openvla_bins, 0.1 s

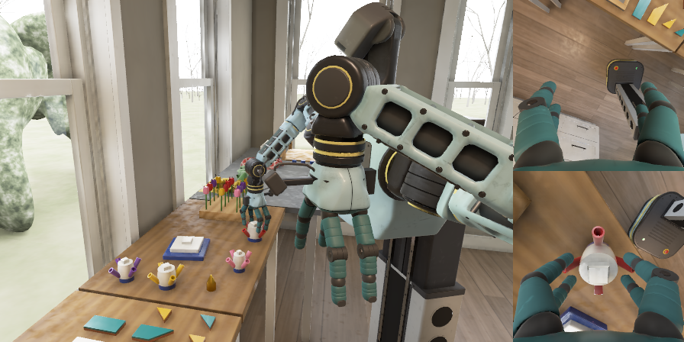R -6 204 1326, -1 97 26, 63 21 -75, 67, tips 19 -41 131, 19 42 131, -19 42 131, -19 -42 131. L 96 118 451, -1 97 26, -21 -26 94, 112, tips 19 66 131, 19 -66 131, -19 -66 131, -19 66 131. Base. Camera 604, 1 -97 -26

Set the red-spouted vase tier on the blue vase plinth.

128 130 128 128 128 128 153 128 128 128 128 128 128 128 128 128 128 128 128 128 128 128 128 128 128 255 128 128 128 128 128 128 128 128 128 128 128 128 128 128 128
